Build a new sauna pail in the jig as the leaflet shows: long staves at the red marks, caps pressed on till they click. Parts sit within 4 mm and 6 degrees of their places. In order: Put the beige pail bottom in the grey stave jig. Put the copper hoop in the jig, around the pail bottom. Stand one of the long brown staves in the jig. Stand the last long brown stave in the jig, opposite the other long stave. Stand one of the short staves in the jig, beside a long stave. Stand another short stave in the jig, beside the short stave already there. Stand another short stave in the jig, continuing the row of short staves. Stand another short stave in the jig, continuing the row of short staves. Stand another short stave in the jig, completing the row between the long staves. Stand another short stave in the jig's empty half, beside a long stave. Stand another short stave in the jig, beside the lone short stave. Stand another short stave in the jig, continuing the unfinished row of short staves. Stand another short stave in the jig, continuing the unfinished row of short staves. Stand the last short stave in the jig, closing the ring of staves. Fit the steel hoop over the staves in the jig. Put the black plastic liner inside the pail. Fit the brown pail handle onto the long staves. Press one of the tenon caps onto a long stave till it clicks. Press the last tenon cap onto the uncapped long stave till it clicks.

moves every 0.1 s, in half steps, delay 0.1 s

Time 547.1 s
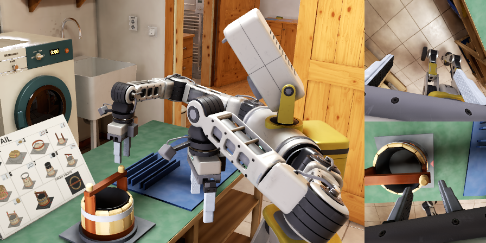C520 R456646569492600503536500593047e497604628 L513625462500600500481500598110e559598413

R551432521524500563509
R541450516520500552500e523460514
R528466511514500534500e519460505
R513484505508500516500e510476500
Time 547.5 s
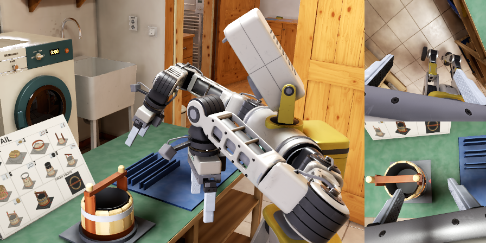C520 R466631573453586517536501593080e503594634 L514625462500600500481500598110e559598413

Re502492499
hold
hold
hold
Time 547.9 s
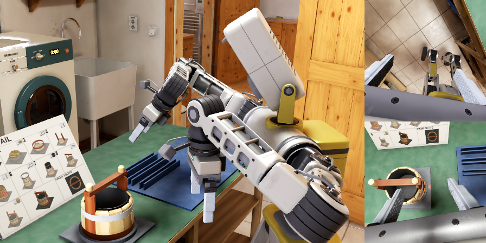C520 R468629574446582520536500593080e505591634 L514625462500600500481500598110e559598413

hold
R500500500
hold
hold
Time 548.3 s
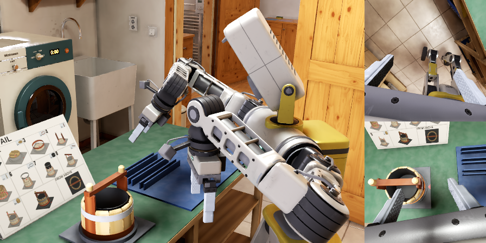C520 R468629574447582520536500593080e505591634 L514625462500600500481500598110e559598413

hold
hold
hold
hold
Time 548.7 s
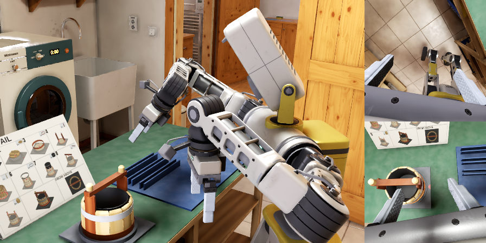C520 R468629574447582520536500593080e505591634 L514625462500600500481500598110e559598413

done
